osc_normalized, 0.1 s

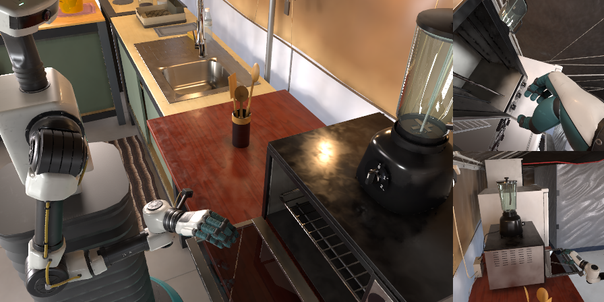R 341 -366 128, 58 -71 -39, 16 -37 92, 38, tips 15 21 124, 21 73 125, 4 74 125, -13 74 122, -28 76 110. Camera 95 -921 886, 31 72 -62, 92 -40 0

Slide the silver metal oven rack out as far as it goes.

[0.152, -0.004, -0.002, 0.045, 0.072, 0.048, 0.21, 0.000, 0.000, 0.000, 0.000, 0.000, 0.000, 0.000, 0.000, 0.000, 0.000, 0.000, 0.000, 0.000, 0.000, 0.000]
